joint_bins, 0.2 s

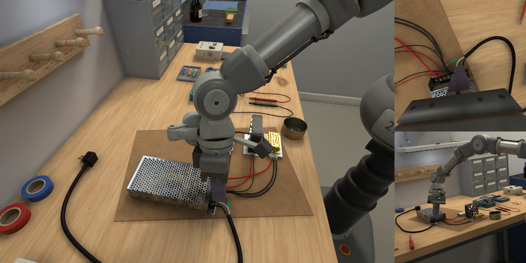R joints 19 72 1 55 20 55 14, 667 -140 942, 9 28 -95, 69 67 27, 0. Torso joints 266. Camera 835 38 1360, -39 -61 -69, -84 55 -1

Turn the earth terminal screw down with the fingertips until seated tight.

129 139 133 106 117 149 96 0 128
